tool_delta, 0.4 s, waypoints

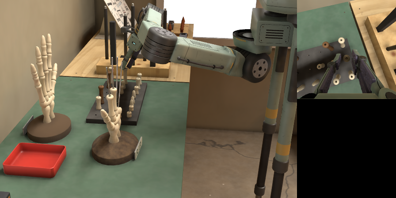R -88 583 1690, -44 88 18, 38 0 93, 31. Base. Camera 1491, 0 40 92, 100 -1 0

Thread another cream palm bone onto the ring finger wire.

R487500525500500500500 B500500500
